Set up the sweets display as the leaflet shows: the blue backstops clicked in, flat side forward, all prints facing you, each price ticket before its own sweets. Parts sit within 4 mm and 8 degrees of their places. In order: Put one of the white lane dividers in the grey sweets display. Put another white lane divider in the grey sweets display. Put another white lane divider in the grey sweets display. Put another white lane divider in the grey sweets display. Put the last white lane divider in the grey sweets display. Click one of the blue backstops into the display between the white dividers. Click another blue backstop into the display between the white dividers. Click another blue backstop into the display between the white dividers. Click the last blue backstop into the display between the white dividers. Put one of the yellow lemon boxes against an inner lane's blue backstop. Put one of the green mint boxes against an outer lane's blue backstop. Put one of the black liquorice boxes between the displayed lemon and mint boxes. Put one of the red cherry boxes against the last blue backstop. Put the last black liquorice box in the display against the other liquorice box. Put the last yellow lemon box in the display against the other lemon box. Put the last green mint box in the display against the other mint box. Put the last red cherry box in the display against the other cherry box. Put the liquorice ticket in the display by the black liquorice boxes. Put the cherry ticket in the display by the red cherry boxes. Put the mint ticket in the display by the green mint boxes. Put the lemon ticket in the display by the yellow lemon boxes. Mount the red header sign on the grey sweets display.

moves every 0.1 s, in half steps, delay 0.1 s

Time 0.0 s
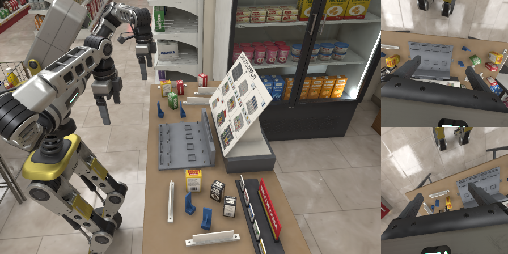C538 R431629437500600500505500600110e397588375 L450630512500600500505500600110e411589572

hold
B505500504
B518500513
B534501524
B545501532
B549501535
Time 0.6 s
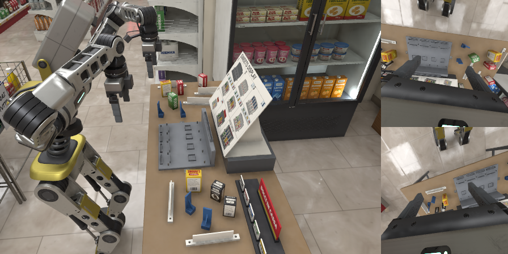C538 R446629442500600500499500600110e416588378 L460630518500600500498500600110e417588575

L499500501 B545501533
B534501525
B518501513
L496498498
hold
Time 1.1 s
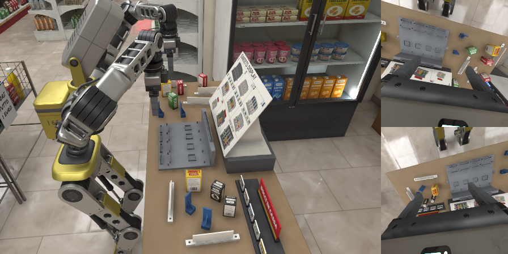C538 R464629449500600500491500600110e439588383 L472630526500600500491500600110e425589579

hold
hold
hold
hold
R499502499500502500460 L500502500500498500460
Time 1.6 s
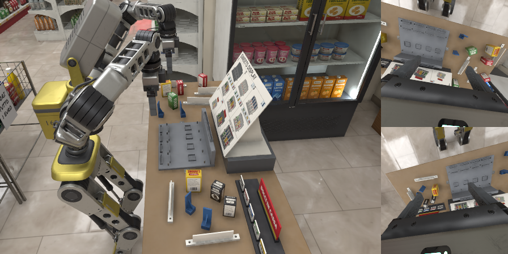C538 R464629449500600500492500600107e438588383 L472630526500600500491500600105e425589579

R503516492500512500460 L505510509500488500460
R508536479500526500460 L510520518500472500460
R512566462500546500460 L520538531500448500460
R517592447500566500471e485534454 L529556544500426500468e493512517
R520606439500576500500e483540451 L535566554500412500500e493512517
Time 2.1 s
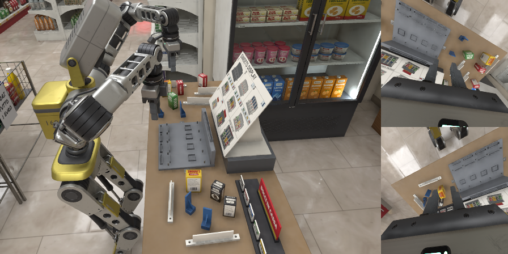C538 R466643441500600500526500597024e437593375 L476639533500600500454500589024e424591582

R522610437500580500500e488552451 L537568559500406500500e502526523
R520614436500582500500e495568450 L537570559500404500500e511540527
R520614436500582500500e497582449 L538572557500404500500e514548528
R520612436500582500500e495592453 L538572557501404499500e516552529
R520610439499580499500e489592458 L537572559501404499500e516554526
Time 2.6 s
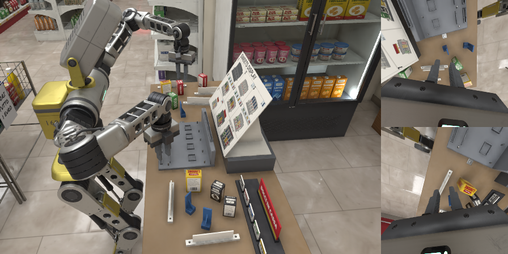C538 R473677421499600501590500544024e435614362 L488660550500600500400500509024e427602589

R517598444499572499500e485574468 L538572560500402500500e512548519
R515580454499560499500e483556478 L538572560500402500500e513546515
R513556467499542499500e488538487 L537570559501404499500e514542512
R508534479500526500500 L537570559501404499500e515540508
R503514492500512500500 L537570559501404499500e517540504
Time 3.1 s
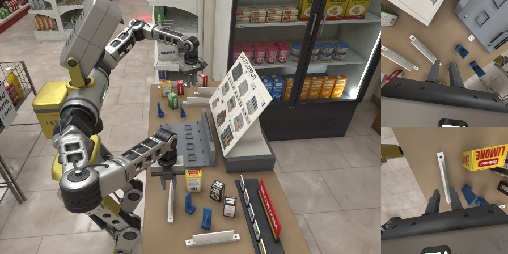C538 R476694412500600500600500503024e431627356 L497678565500600500427500432024e431614592

L537568556501408499500e518538500
L532560547501420499500e520528495
R500500500 L525548537500434500500e516520494
L517532528499456499500e512512495
L509518516501474499500e506508497
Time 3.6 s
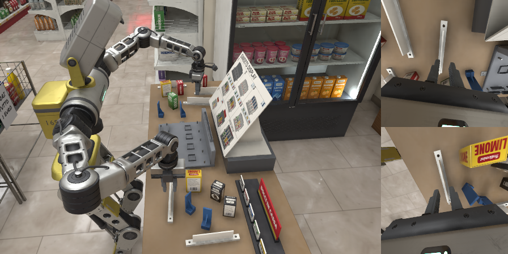C538 R476694412500600500600500502024e431628356 L505693577500600499487499401024e436622591

L505506506501488499500e506504497
hold
L500500500
hold
hold
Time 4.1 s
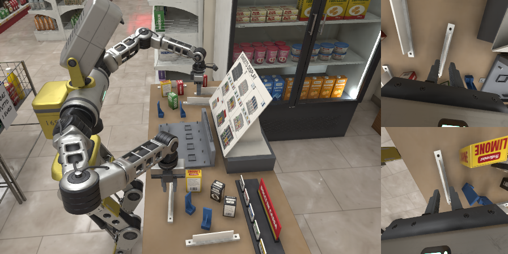C538 R476694412500600500600500502024e431628356 L505694578500600500492500400024e436622591

hold
L501514501
L501530501
L501548501e506532503
L501556501
L501548501
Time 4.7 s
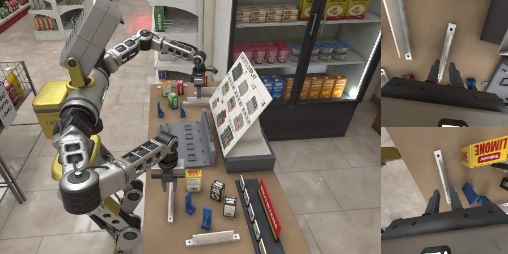C538 R476694412500600500600500502024e431628356 L505702578500600500492500400024e438628591

L501530499500500500477
L500514500
hold
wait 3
L499502501
L499488501
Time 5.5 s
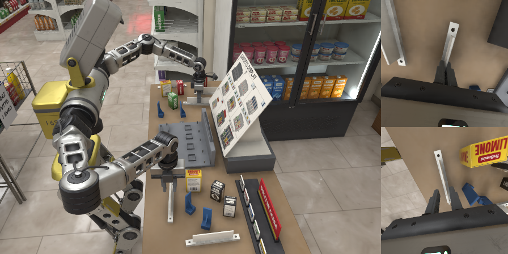C538 R476694412500600500600500502024e431628356 L506707578500600500492500400003e439629591

L499468501
L500432500
L499408499
L496404496
L488416489
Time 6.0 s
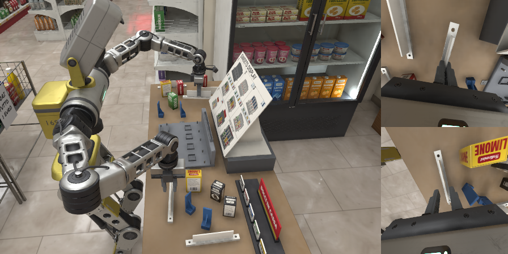C538 R476694412500600500600500502024e431628356 L505691578500600500492500400003e435623592

L466438471500498500500
L442462450
L421484434500496500500e454482523
L415498423499496501500
L420508411499496501500
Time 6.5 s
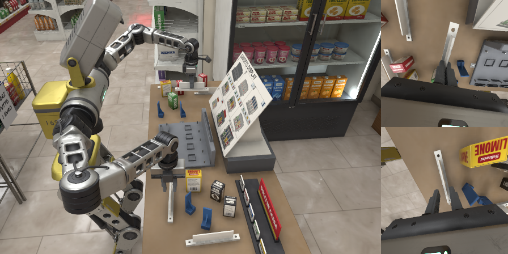C538 R476694412500600500600500502024e431628356 L491679566501600500494500400003e425617597

L433512402500494503500
L453516391500494503500
L473518384499494501500e553478460
L492518381499492501500e569476443
L508518380499492501500e579480426
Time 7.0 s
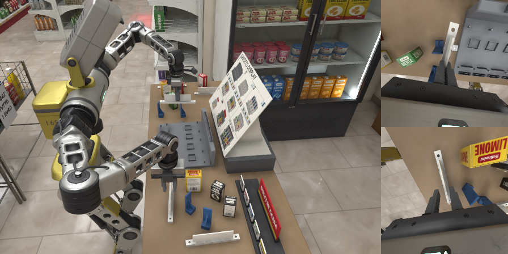C538 R476694412500600500600500502024e431627356 L478683537500600501500501400003e435613589

L520518379499494499500e579486415
L524520381499494499500e576492408
L527526384497492500500
L528534391497494500500
L523542415499496499500
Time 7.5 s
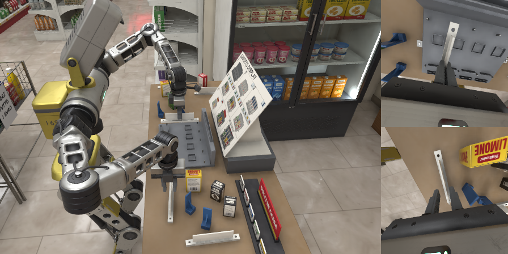C538 R476694412500600500600500502024e431628356 L484690502499600500507500400003e454613564

L516548440499496499500
L509542468
L505530488
L503514497
L500504500
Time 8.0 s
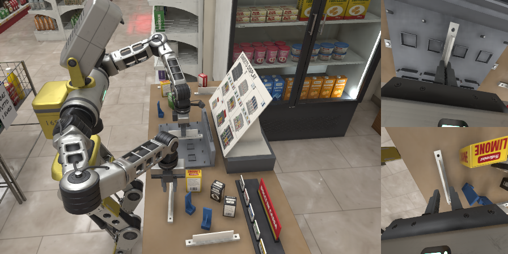C538 R476694412500600500600500502024e431628356 L486699494500600500509500400003e460618556

hold
hold
hold
L504500502
L506502503500498500500
L504506502
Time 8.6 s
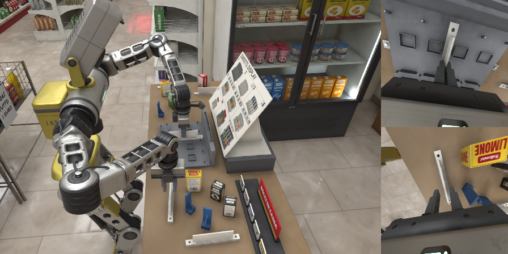C538 R476694412500600500600500502024e431628356 L487699494500600500509500400003e460618556

L500508500
L499510499
L500510500
L500510500
L500508500
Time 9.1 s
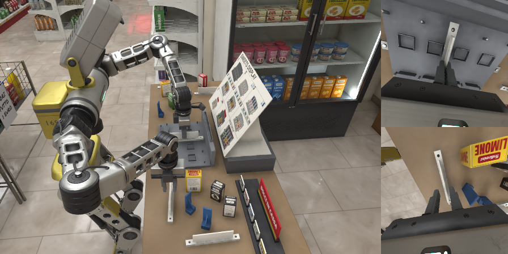C538 R476694412500600500600500502024e431628356 L487702494500600500509500400003e460619555

L500508500
L500508500
L500508500
L500508500
hold
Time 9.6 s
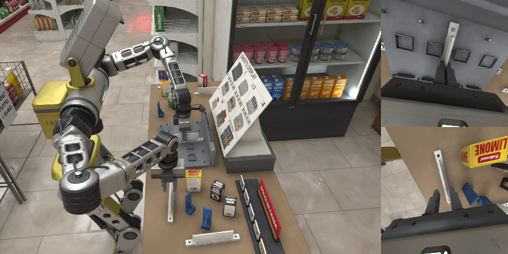C538 R476694412500600500600500502024e431628356 L487704494500600500510500400003e460620555

R500500500
hold
hold
L500500500
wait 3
L500500500500500500513
hold
hold
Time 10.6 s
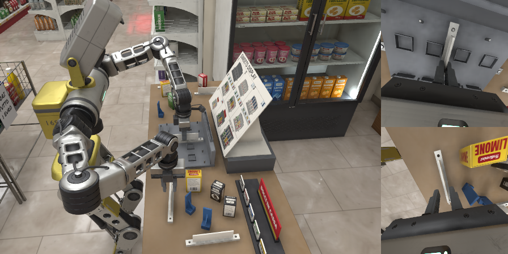C538 R476694412500600500600500502024e431628356 L487704494500600500510500400016e460620555

hold
R500506500 L500496500
R500518503 L500484500
R500534503 L500462500
R501550501 L500434500
R500554500500502500500e510522502 L502422511501500499508
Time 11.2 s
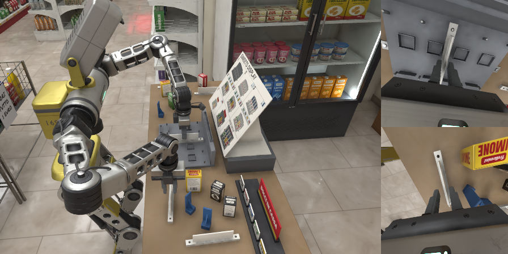C538 R476700412500600500600500502024e433629357 L487698494500600500509500400016e459616556

R499542501 L511434539500500497500
R499524501501500499476 L522456569500500497500
R501510501 L530480599500500494500
L535496614500500492500
L536506618502502493500
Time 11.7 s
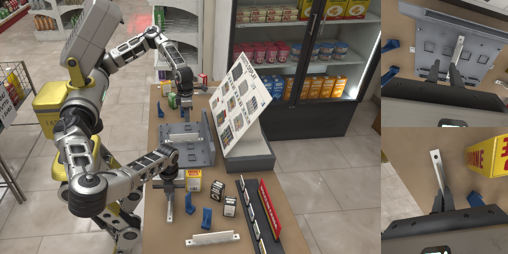C538 R476708412500600500600500501003e434632357 L493685515505600500509499400024e450613573

L538510619502502493500e457512563
L536512621502500493500
R500494500 L538512619502500490500
R501478504500504500500 L536512618500500492500
R504462523500516500500 L535512619502500493500
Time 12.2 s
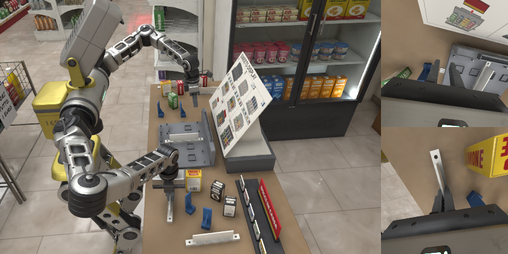C538 R476707412500600500600500501003e434632357 L502688545512599500508499400024e438618588

R511450560499540501500 L536512621503500492500
R518450592499562501500 L538512619502500490500e478516523
R523460612500576500500 L538512619500500492500
R524472622501584499500e589460590 L536510618500500492500
R523480624500588500500e584464602 L536512618500502492500
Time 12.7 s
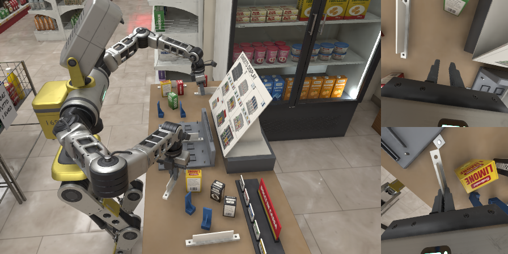C538 R480695434500600500588500452003e454622373 L512691578519598501508499400024e433624594

R525484626500588500500e574474609 L535510611502502493500
R525490626501588499500e562482614 L530508596502500493500
R522500617501582499500e550490612 L523506573502500493500
R519518599501568499500 L516504548
R515532570501550499500 L510502526
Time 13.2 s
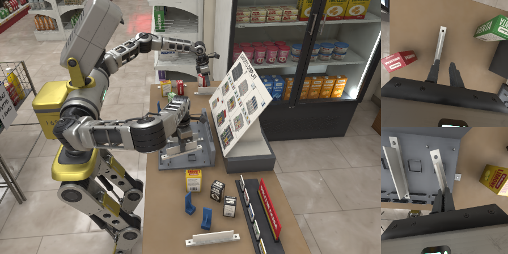C538 R487693468500600499526500404003e470618403 L520693604525597501508499400024e436630593

R508534533501526499500 L505500509501500499500
R504526507501508499500
R501512499
hold
R500500500
